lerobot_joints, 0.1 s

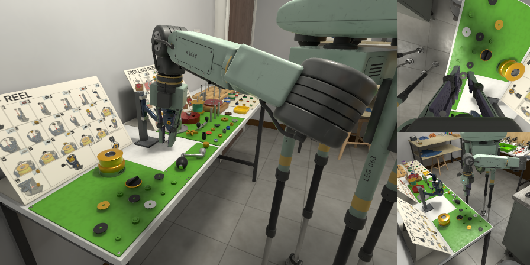R joints -40 109 69 121 66 93 44, 575 -175 160, 6 -7 -100, 76 -64 9, 16. Torso joints 600. Base. Camera 791 367 431, -46 -79 -41, -87 50 1
{"j1.pos": -40.4, "j2.pos": 108.8, "j3.pos": 68.6, "j4.pos": 121.0, "j5.pos": 66.1, "j6.pos": 93.4, "j7.pos": 44.4, "grip.pos": 13, "t1.pos": 599.7, "forward.pos": 0.0, "left.pos": 0.0, "turn_left.pos": 0.0}

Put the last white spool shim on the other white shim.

{"j1.pos": -33.5, "j2.pos": 113.4, "j3.pos": 65.7, "j4.pos": 115.4, "j5.pos": 60.5, "j6.pos": 97.2, "j7.pos": 31.4, "grip.pos": 12, "t1.pos": 599.8, "forward.pos": -0.1, "left.pos": -0.2, "turn_left.pos": 0.0}
